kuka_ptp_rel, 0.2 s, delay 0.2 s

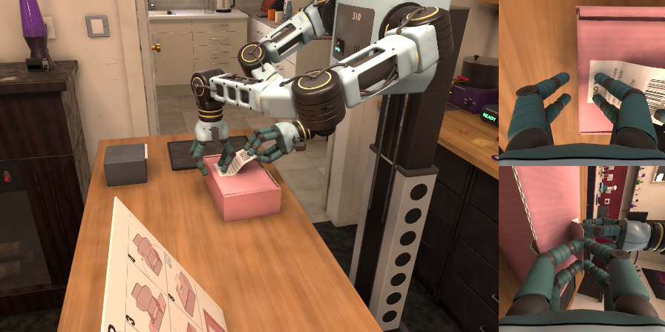R joints 63 4 -123 112 -13 -110 118, 376 23 114, 95 6 -31, 31 2 95, 0, tips 19 -5 131, 19 6 131, -19 6 131, -19 -5 130. L joints 67 18 -82 79 69 -87 64, 483 33 88, -1 0 -100, -100 -7 1, 34, tips 18 25 131, 19 -25 131, -19 -25 131, -19 25 131. Torso joints 815. Base. Camera 624 973 570, -22 -86 -45, -97 24 1

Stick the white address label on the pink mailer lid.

R: PTP_REL {A1 0.06, A2 0.05, A3 0.10, A4 0.01, A5 0.08, A6 0.11, A7 -0.05}
L: PTP_REL {A1 -0.06, A2 -0.11, A3 0.01, A4 -0.31, A5 -0.01, A6 0.07, A7 -0.19}
L: GRIP(34.4)
